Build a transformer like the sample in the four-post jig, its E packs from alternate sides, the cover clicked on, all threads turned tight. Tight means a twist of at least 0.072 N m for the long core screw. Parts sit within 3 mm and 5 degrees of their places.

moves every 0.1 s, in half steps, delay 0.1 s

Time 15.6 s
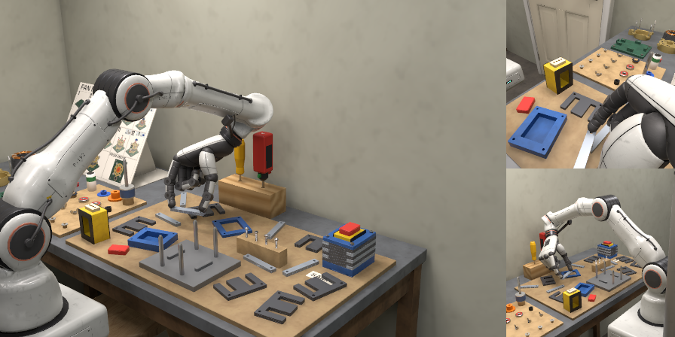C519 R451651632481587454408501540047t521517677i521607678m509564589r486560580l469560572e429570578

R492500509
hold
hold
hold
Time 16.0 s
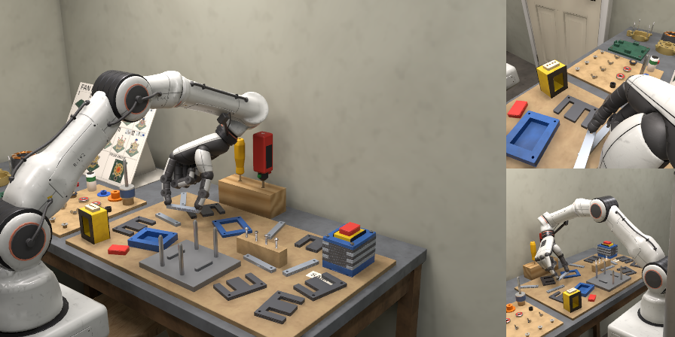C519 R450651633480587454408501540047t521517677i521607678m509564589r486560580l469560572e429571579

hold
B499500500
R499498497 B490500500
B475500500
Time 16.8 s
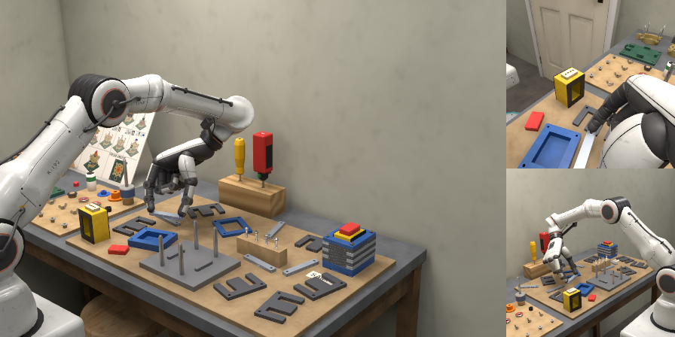C519 R439651620480587455409500540047t521517677i521607678m509564589r486560580l469560572e420570568

hold
hold
hold
hold
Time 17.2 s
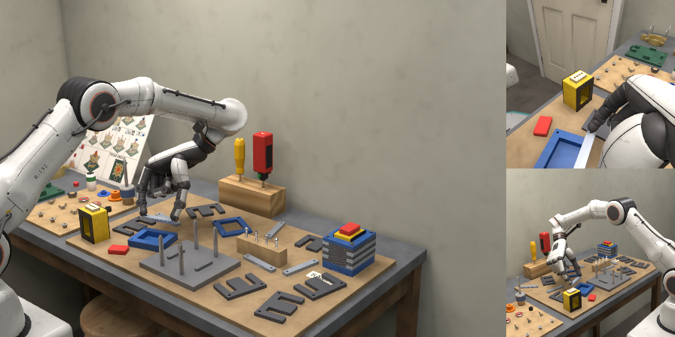C519 R437651617480587455409500540047t521517677i521607678m509564589r486560580l469560572e416571562

hold
hold
hold
R498520496499500502500
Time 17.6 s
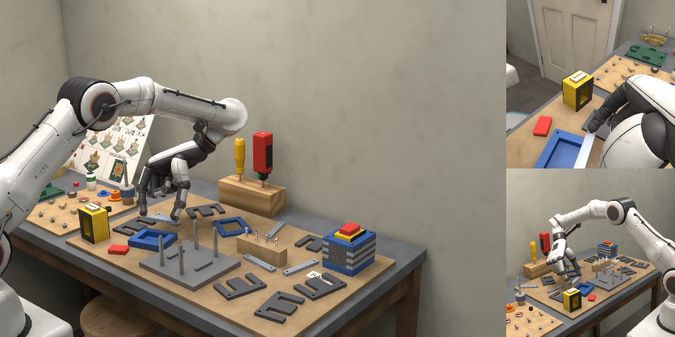C519 R437651617480587454408500540047t521517677i521607678m509564589r486560580l469560572e416571562

R499538494495498504500t501518498i502484497r499501499
R499534494t501516499i502486498
R499514497t501515499i502487498
R498500499t500514499i501488498
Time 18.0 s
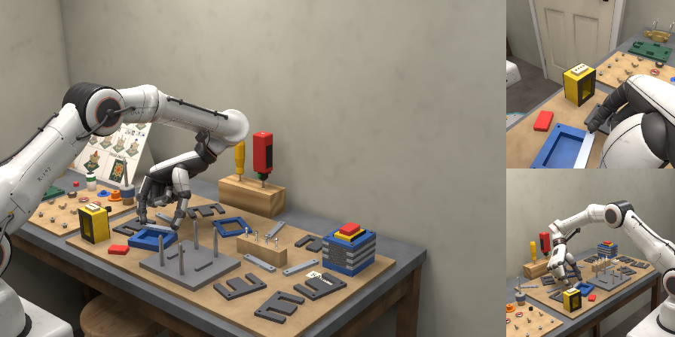C519 R437657616479585452408500540047t522517677i522607678m509564589r485561579l469560572e417574564

hold
Rt501513499i501489498
Rt501512499
R499498497
Rt500509499i500494499m500499503r500499502l501499502
Rt500503500i500503500m500499508r500497509l501497507
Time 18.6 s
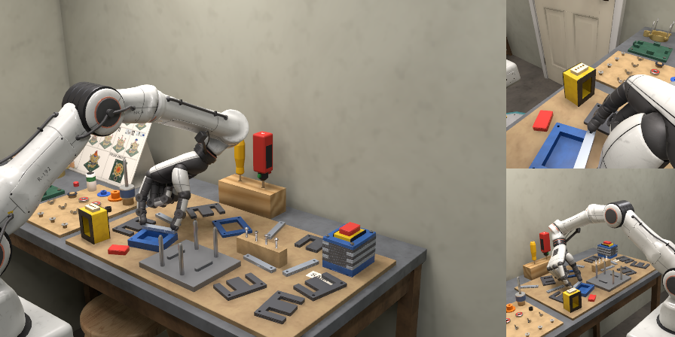C519 R437658616479585452408500540047t521517677i522608678m509564589r485561579l469560572e417574564

Rt500498500i500509500m500497512r500498508l502495509
Ri500509500m500498511r500499505l501498509
Rm500500508r501498505l500499505
Ri500502500r500498505l500500503
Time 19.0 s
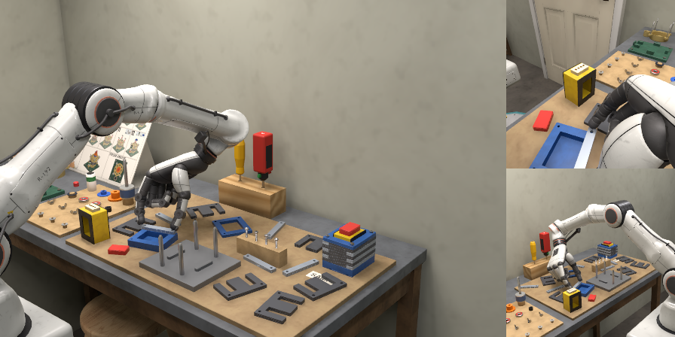C519 R437657616479585452408500540050t521517677i522616678m509561602r486558588l470555581e417574564

Rr500500503
Rr500501502
R501492498
R501486498500502500500
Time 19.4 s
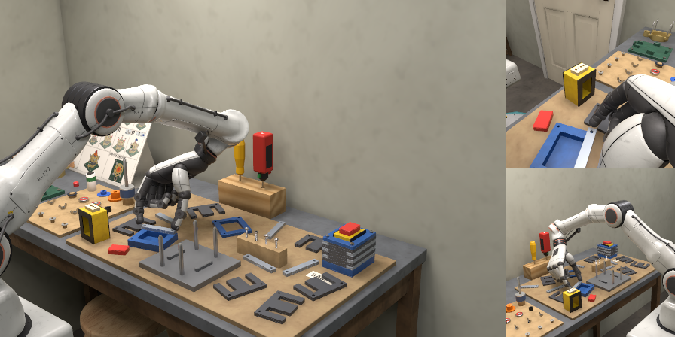C519 R437657616479585452408500540053t521516677i521618678m509562605r486557592l470555584e417574564

R499484497503506499500
R501486496503516499500t500497500i500503500
R504484491505540496500t500491500i500508500
R504482486509562494500t500489500i500510500
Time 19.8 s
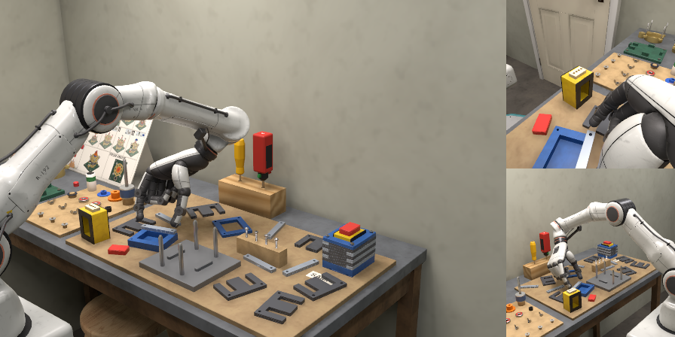C519 R437655616477586454411500545054t521515677i521618678m509562605r486557593l470555584e417571562

R504484483511574490500
R502492482512580489500
R500496481511584486500
R499494483508584484500
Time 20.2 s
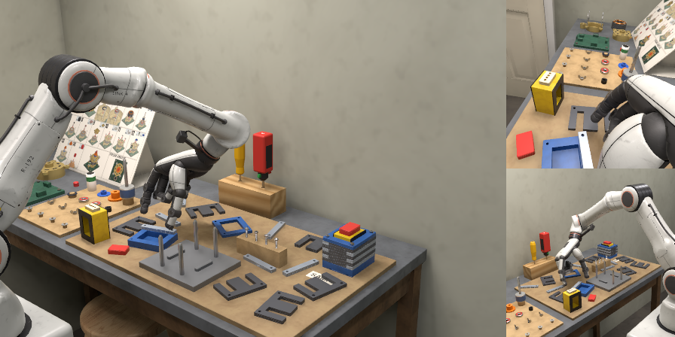C519 R437653614462590478451500587069t521504677i521628678m509562605r486557593l470555584e408551540

R496494483505584482500
R494496484503582481500
R494496484502580482500
R493496486499574483500
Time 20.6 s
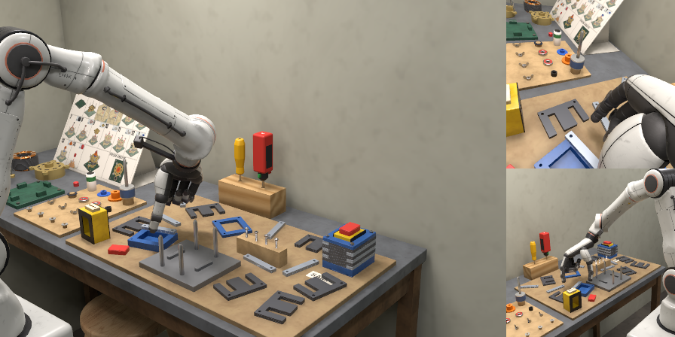C519 R437653613466594500503501600070t521504677i521628678m509562605r486557593l470555584e392541527

R493496488496570483500
R494496491496558488500
R494498494495546490500
R496498495495536492500
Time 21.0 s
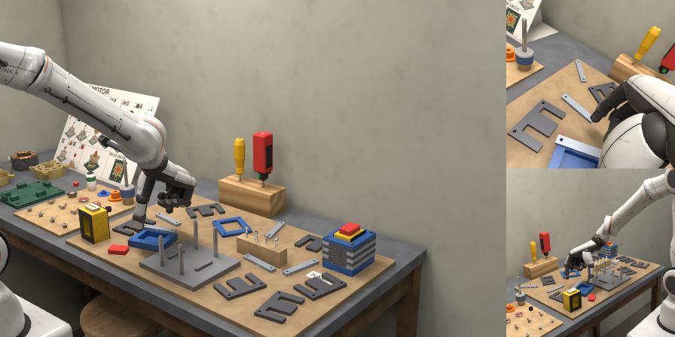C519 R436652611478597514552500585070t521504677i521628678m509562605r486557593l470555584e373536514

R497496498497528493500
R497498498497524493500
R497498501496520495500
R498500499497518498500
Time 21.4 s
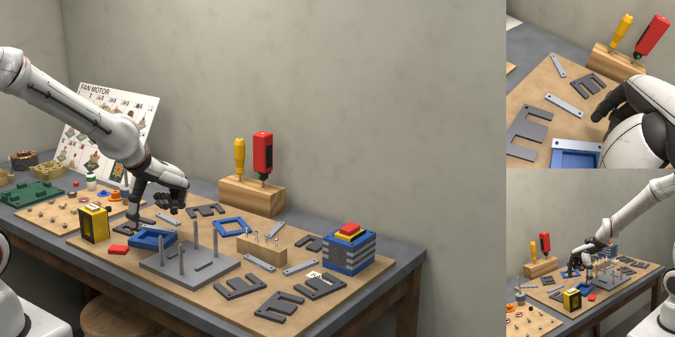C519 R436652610485598515571500570070t521504677i521628678m509562605r486557593l470555584e368536509

R498500499497516498500
R497498498497518498500
R498498499498518496500
R499498497497520498500
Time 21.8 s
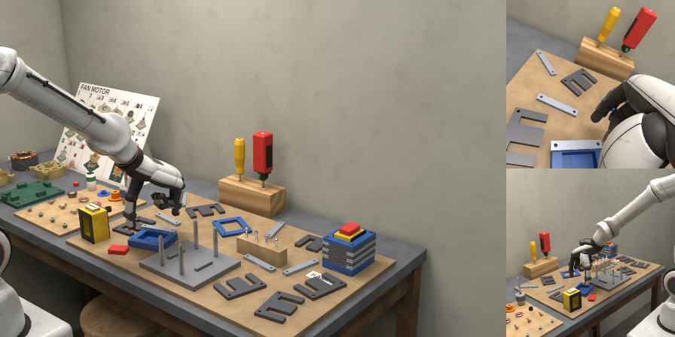C519 R436652610489598515581500559070t521504677i521628678m509562605r486557593l470555584e367536507

R498500499497524498500
R498498499495528497500
R499498497493536496500
R499498497492544497500
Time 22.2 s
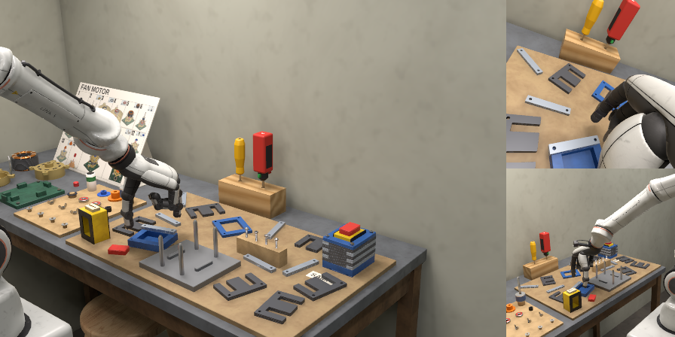C519 R435653610493599514589500545070t521504677i521628678m509562605r486557593l470555584e367536507

R497500498491556496500
R497498498488566497500
R498502499487572498500
R498514499484574502500
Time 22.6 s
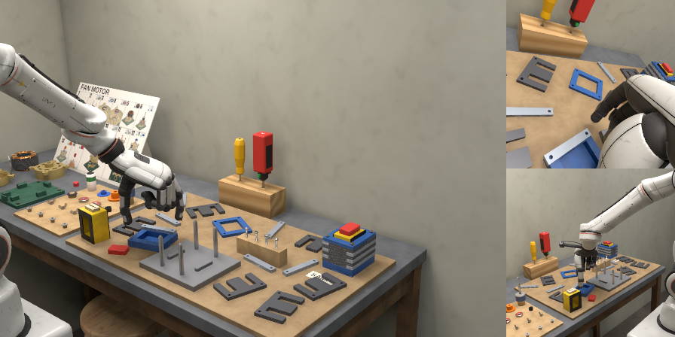C519 R435652609501600509600499500070t521504677i521628678m509562605r486557593l470555584e372536518

R497522498486564503500
R497522498491542503500
R498516496493522503500
hold
